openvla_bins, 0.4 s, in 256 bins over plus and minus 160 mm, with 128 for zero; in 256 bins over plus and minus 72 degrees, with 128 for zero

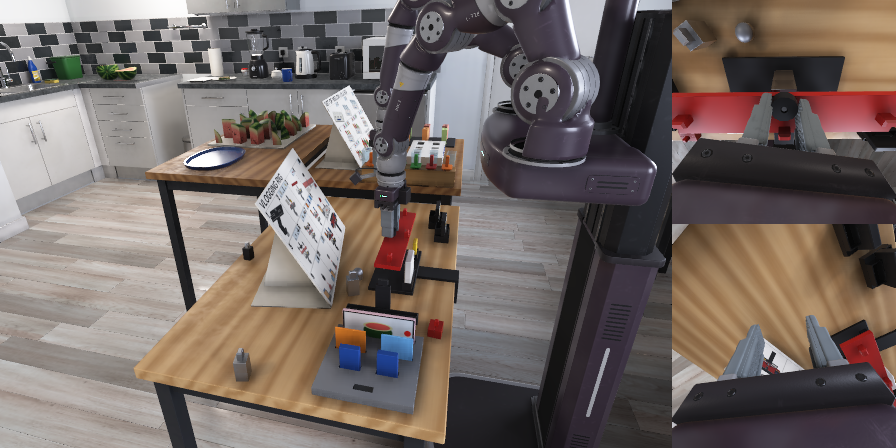R 153 -164 1314, 3 90 42, 77 25 -58, 52. L 138 12 1086, 5 90 44, 45 -41 79, 31. Base. Camera 607, -3 -90 -43

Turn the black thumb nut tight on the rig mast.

128 128 128 128 128 128 142 128 129 128 128 109 118 124 128 128 128
